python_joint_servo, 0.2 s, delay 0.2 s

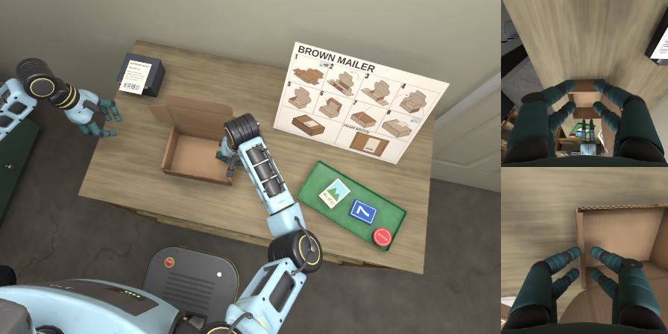R joints 47 27 -51 83 56 -93 -50, 516 -133 914, 0 14 -99, -1 99 14, 12, tips 19 -12 131, 19 16 131, -19 16 131, -19 -16 131. L joints 53 50 -49 96 83 -92 -142, 497 209 1017, 0 -31 -95, 100 0 0, 25, tips 19 21 131, 19 -21 131, -19 -21 131, -19 21 131. Torso joints 784. Base. Camera 238 -248 1840, 27 6 -96, 22 -97 0
right.servo_j([0.812, 0.474, -0.895, 1.452, 0.984, -1.616, -0.875])
right.gripper.move(0.012)
right.move_thumb(0.019, -0.012, 0.131)
right.move_index(0.019, 0.016, 0.131)
right.move_middle(-0.019, 0.016, 0.131)
right.move_ring(-0.019, -0.016, 0.131)
left.servo_j([0.933, 0.868, -0.861, 1.682, 1.444, -1.599, -2.483])
left.gripper.move(0.025)
left.move_thumb(0.019, 0.021, 0.131)
left.move_index(0.019, -0.021, 0.131)
left.move_middle(-0.019, -0.021, 0.131)
left.move_ring(-0.019, 0.021, 0.131)
torso.move(0.784)
base.move(0.000, 0.000, 0.000)

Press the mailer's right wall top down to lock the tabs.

right.servo_j([0.686, 0.569, -0.719, 1.450, 1.215, -1.478, -1.065])
right.gripper.move(0.000)
right.move_thumb(0.019, -0.008, 0.130)
right.move_index(0.019, 0.007, 0.129)
right.move_middle(-0.019, 0.007, 0.129)
right.move_ring(-0.019, -0.007, 0.129)
left.servo_j([1.084, 0.745, -0.897, 1.785, 1.307, -1.679, -2.273])
left.gripper.move(0.030)
left.move_thumb(0.019, 0.023, 0.131)
left.move_index(0.019, -0.023, 0.131)
left.move_middle(-0.019, -0.023, 0.131)
left.move_ring(-0.019, 0.023, 0.131)
